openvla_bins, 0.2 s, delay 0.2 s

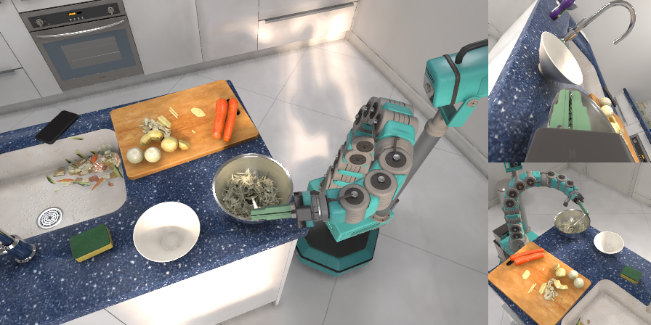R 29 129 808, -98 12 13, -14 -98 -15, 1. Camera 1695, 0 -61 -79

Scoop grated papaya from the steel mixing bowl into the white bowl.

127 126 130 132 128 125 0
